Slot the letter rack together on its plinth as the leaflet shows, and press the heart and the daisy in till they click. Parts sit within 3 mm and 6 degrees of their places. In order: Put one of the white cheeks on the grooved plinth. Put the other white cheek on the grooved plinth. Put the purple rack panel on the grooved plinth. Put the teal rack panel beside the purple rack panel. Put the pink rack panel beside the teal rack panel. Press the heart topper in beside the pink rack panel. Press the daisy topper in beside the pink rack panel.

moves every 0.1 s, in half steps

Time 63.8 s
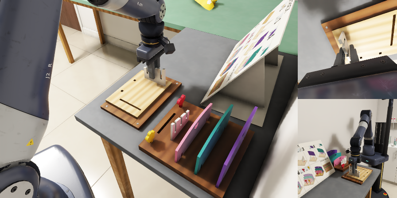C545 R496619397501600501441501419017e465511336

R500454497
R499438496500506500500
R500436494500512500500
R505442486500522500500
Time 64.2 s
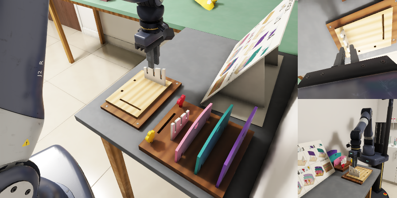C545 R496606397501600501436501423017e462506331

R511456472500532500500
R512468459499536501500
R514478452499536501500
R515486447500538500500
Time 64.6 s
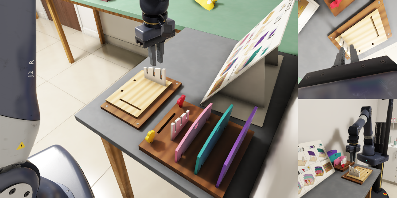C545 R499600388500600500418500443017e462501325

R518490447500538500500
R516494449500538500500
R516498449500538500500
R515500447500536500500
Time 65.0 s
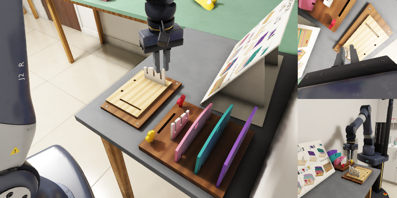C545 R503599377500600501405500470017e462498318

R515500447499536499500
R515502447499536499500
R516504446500538500500
R516506449499536501500
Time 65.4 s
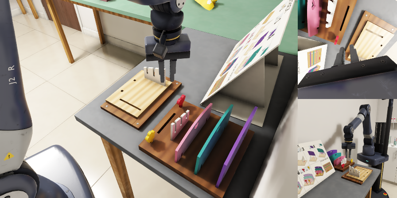C545 R506600366500600500400500497017e462495312

R516506449499536501500
R516508449500538500500
R515508447500538500500
R515510450499536499500
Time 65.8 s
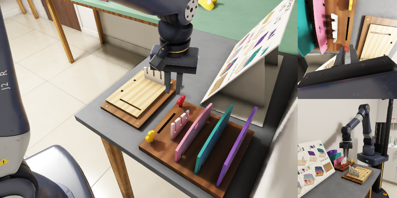C545 R510602355500600500403500525017e463493307

R516512449499538499500
R515514450500538500500
R515516450500536500500
R511518460500532500500
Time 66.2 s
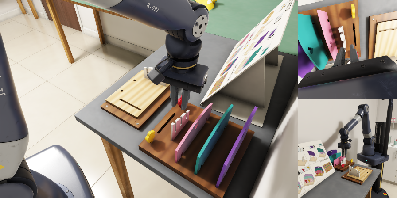C545 R513606344500600500414500551017e464493303

R507520470500526500500
R504512484500514500500
hold
hold
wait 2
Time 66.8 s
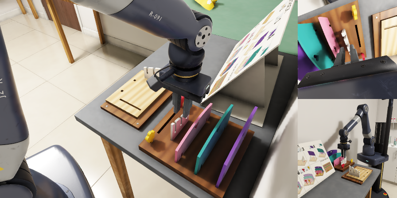C545 R514608342500600500419500559017e465493303

R499516499
R499532499501502499500
R499544499
R501544499
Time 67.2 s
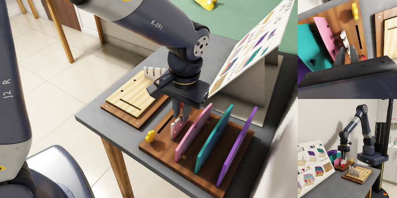C545 R514614342500600501420500559017e468495305

R501538499
R499524499
R499510499
hold
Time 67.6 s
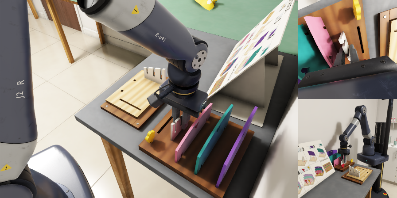C545 R514620342500600501419500559017e472497307

hold
hold
R499500499500500500483
hold
hold
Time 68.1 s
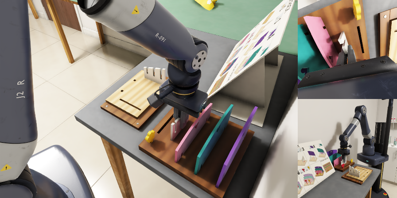C545 R514620342500600501419500559006e472497308

hold
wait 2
R500488497
R501472499
R497464503500492500500
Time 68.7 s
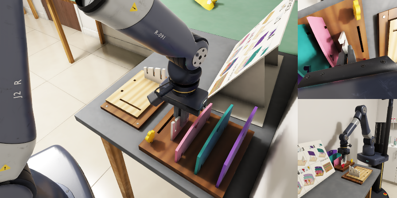C545 R514617342500600501419500559006e470496306

R487464507499478501500
R479470513500468503500
R473476519500466503500
R469484520499466504500
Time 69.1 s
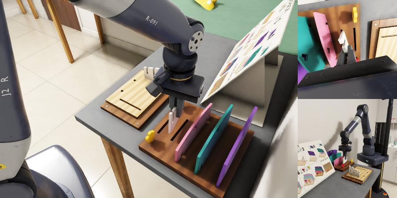C545 R510611345499600500409499541006e465494305

R469486520499464504500
R468490522500464503500
R468492522500466503500
R466494523501466504500
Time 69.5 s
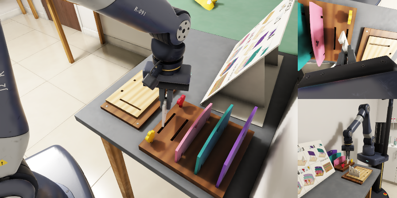C545 R503609349497600498401497516006e462493306

R466494523501464504500
R466496523499464504500
R468498522499466504500
R468500522500466503500
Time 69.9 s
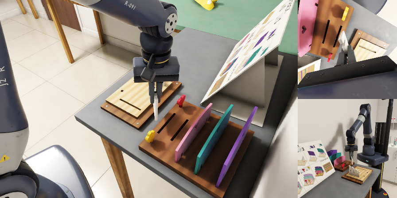C545 R496608355494600497401494489006e460493308

R468500522500464503500
R468502522500466503500
R468504522500466506500
R468504522500464506500
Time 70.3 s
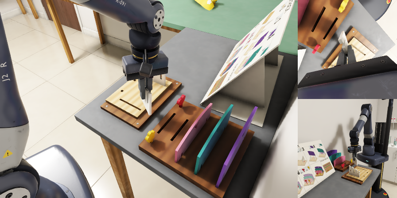C545 R489609360493600495407492463006e458494312

R468506522500464503500
R468506522500466503500
R471508522501466504500
R471512522501466504500
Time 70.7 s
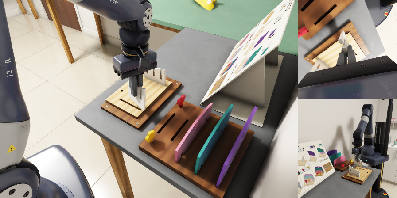C545 R482610365493599492421489440006e456495316

R471514519500466503500
R473516516500466503500
R480520512500470503500
R487516507500480503500
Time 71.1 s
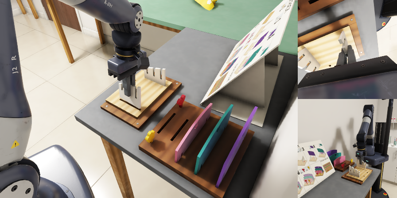C545 R476614369493599490438488422006e455497320

hold
R500500500500498500500
hold
hold
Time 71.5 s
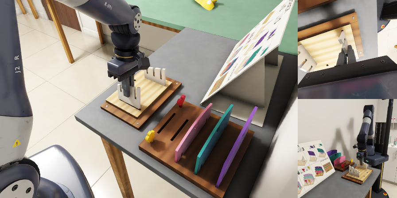C545 R475615370493599490442487420006e455498322

R500502497
R503506497
R503508497
R503506500
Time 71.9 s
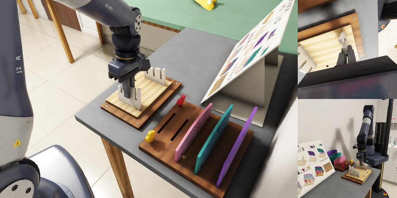C545 R476617369493599490442487420006e456498322

R501504501
R501502501
hold
R503500500
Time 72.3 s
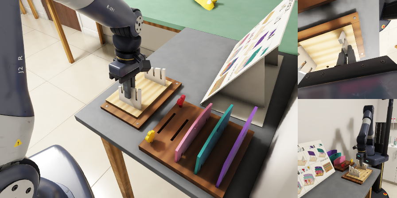C545 R476618370493599489442487420006e456499323

R503502500501500499500
R500504497507500496500
R499506496511500491500
R499506496513500490500
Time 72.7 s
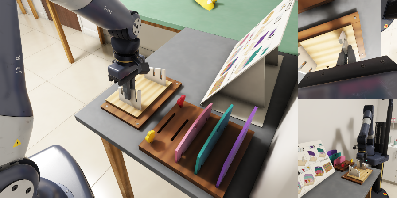C545 R476618370494600492441490420006e455498322

R499504496513500490500
R499504496510500493500
R499502496506500497500
hold
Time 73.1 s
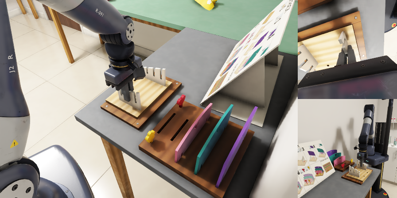C545 R475619369501600501441501419006e453496319

hold
R501498499500500500500
hold
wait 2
R500500497500500500511
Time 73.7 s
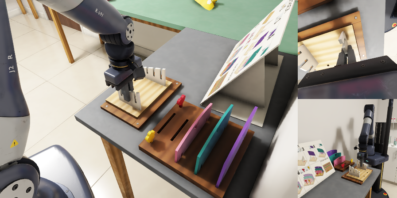C545 R475619369501600501441501419006e453496319

hold
hold
hold
R500498500
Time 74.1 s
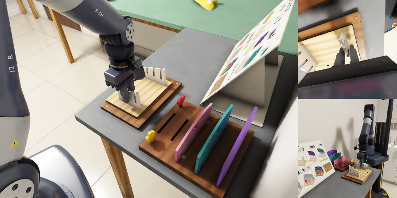C545 R475619369501600501441501419017e453496319

R500484500
R499462499
R500440497500504500500
R500426497500512500500
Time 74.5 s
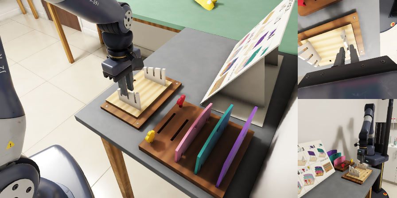C545 R475610369501600501439501421017e451493314

R511424491500522500500
R525432480500530500500
R542448468500536500500
R553464460500538500500
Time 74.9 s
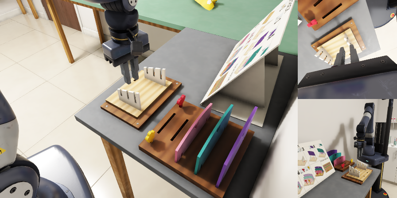C545 R482596364501600501422501437017e449489304

R562474454500538500500
R563482453499538501500
R564486454499538501500
R563488453499538499500
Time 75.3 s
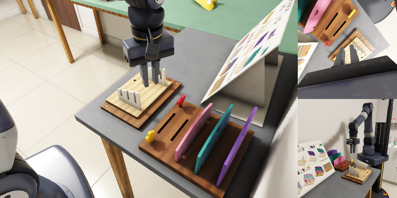C545 R494593355500600501409500459017e451488299

R563490453499536499500
R564492451499538499500
R564496451500538500500
R564496451500538500500
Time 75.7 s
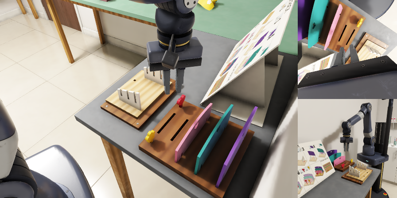C545 R508591345500600500401500486017e455489297

R566496452499538499500
R566498452499538499500
R563500453500538500500
R563500453500538500500
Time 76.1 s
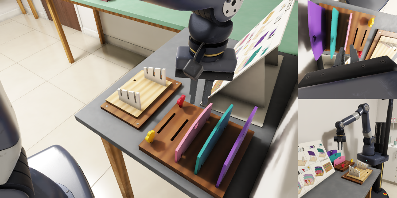C545 R524591334500600500402499519017e462490296

R563500453499538499500
R563502453499536499500
R562506454499536499500
R560508455500536500500
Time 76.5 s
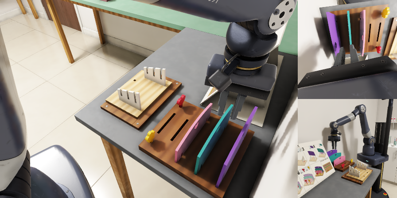C545 R538592324500600500411500546017e470493295

R552512461500532500500
R538516470499524499500
R518512484499514499500
R507504493
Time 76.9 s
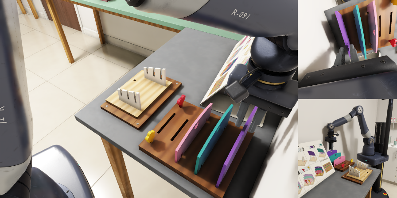C545 R546595319500600500419500559017e476496294

hold
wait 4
R497498500
hold
hold
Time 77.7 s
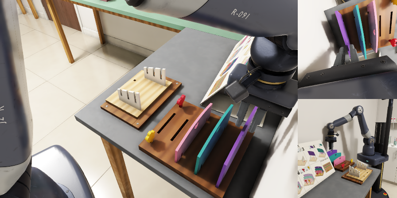C545 R545594319500600500419500559017e476496294

R499502499
R499516499501500499500
R499530499
R499538499
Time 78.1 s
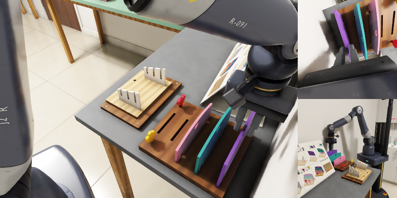C545 R545599319500600500419500559017e477496294

R499542499
R499534499
R499524499
R500512500
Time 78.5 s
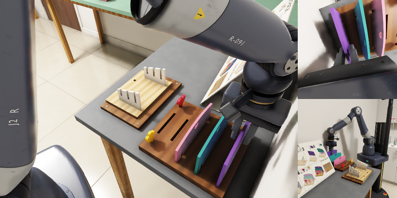C545 R545606319500600500419500559017e481498295

hold
hold
R499498499
R499498499501500499483
hold
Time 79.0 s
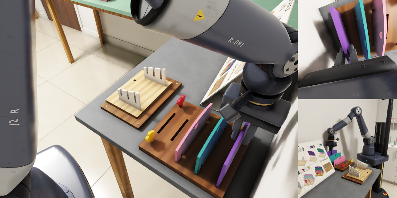C545 R546606319501600501419500559015e481498295

hold
hold
R499496499
R499482499
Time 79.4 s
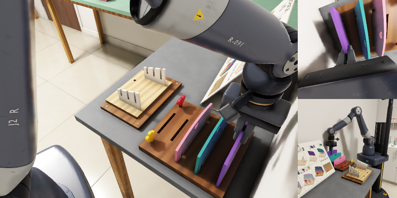C545 R545606319501600501419500559005e481498295

R499460499
R497434503
R493414507
R486406514
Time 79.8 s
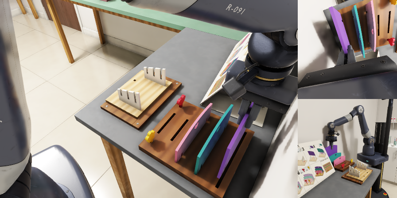C545 R544590320501600501419501559005e475495293

R478406523
R465414539
R453428552499500501500
R443450564
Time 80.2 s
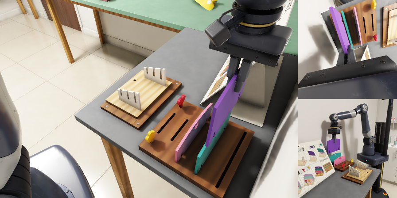C545 R536573330501600500419501559005e465491293

R437472570
R434494573
R430510574
R433516574
